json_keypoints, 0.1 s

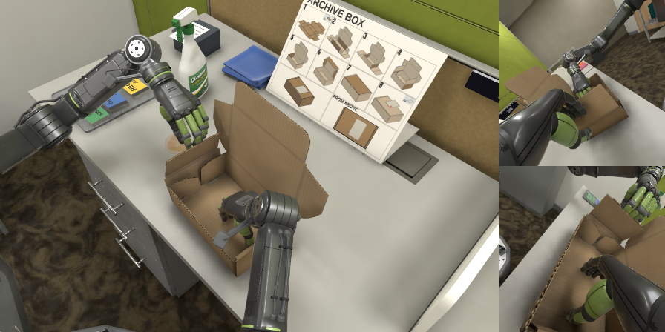R 517 0 16, 0 1 -100, 0 100 1, 79, tips 15 -2 124, 21 94 125, 4 92 124, -13 95 122, -28 95 107. L 513 211 123, 3 -34 -94, -9 94 -34, 28, tips 15 -26 124, 21 -68 125, 4 -71 124, -12 -67 122, -27 -69 110. Base. Camera 273 -398 781, 37 54 -76, 83 -56 1
{"right": {"points": [516.8, -0.9, 136.1, 517.4, -50.0, 15.9, 517.4, 49.4, 16.4], "thumb": [14.8, -1.6, 124.2], "index": [20.7, 93.6, 125.2], "middle": [3.8, 92.1, 124.2], "ring": [-12.6, 94.5, 121.8], "little": [-27.5, 95.2, 106.9]}, "left": {"points": [510.0, 251.7, 236.0, 510.8, 233.4, 115.1, 515.3, 188.6, 131.4], "thumb": [14.9, -26.3, 124.5], "index": [21.2, -67.6, 125.4], "middle": [4.2, -70.9, 124.2], "ring": [-12.4, -66.6, 121.7], "little": [-27.4, -68.8, 109.7]}, "base": [0.0, 0.0, 0.000]}

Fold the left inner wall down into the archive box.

{"right": {"points": [516.6, -0.2, 119.0, 515.9, -52.2, 0.2, 515.9, 46.4, -2.0], "thumb": [14.8, -0.3, 124.5], "index": [20.7, 92.2, 125.8], "middle": [3.7, 93.7, 125.3], "ring": [-12.5, 94.7, 121.7], "little": [-27.5, 95.4, 106.8]}, "left": {"points": [511.8, 239.3, 229.7, 512.7, 221.6, 106.3, 518.7, 160.4, 133.4], "thumb": [14.9, -17.9, 124.4], "index": [21.2, -76.0, 125.4], "middle": [4.2, -84.5, 123.7], "ring": [-12.5, -76.3, 121.7], "little": [-27.4, -78.1, 109.7]}, "base": [0.0, -0.1, 0.000]}
